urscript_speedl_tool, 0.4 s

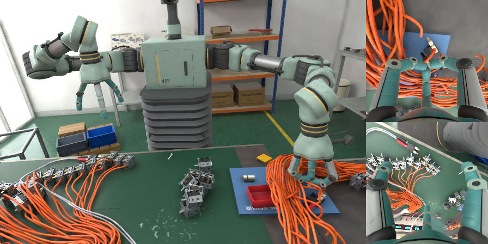R -297 276 731, 0 100 0, 99 0 -11, 142, tips 0 -82 147, 71 41 147, -71 41 147. L 323 449 500, 8 99 -9, 52 -12 -85, 6, tips 0 15 133, 7 -5 131, -7 -6 132. Base. Camera 510, -3 44 90, 100 7 0

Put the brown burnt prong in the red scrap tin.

speedl(in_tool([0.000, 0.000, 0.000, 0.00, 0.00, 0.00]), a=5) # right
rq_move(0) # right
set_thumb([0.000, 0.000, 0.000]) # right
set_index([0.000, 0.000, 0.000]) # right
set_middle([0.000, 0.000, 0.000]) # right
speedl(in_tool([-0.144, -0.095, -0.088, 0.14, 0.28, 0.80]), a=5) # left
rq_move(250) # left
set_thumb([0.000, 0.000, 0.000]) # left
set_index([0.000, 0.000, 0.000]) # left
set_middle([0.000, 0.000, 0.000]) # left
set_base([0.000, 0.000, 0.000])
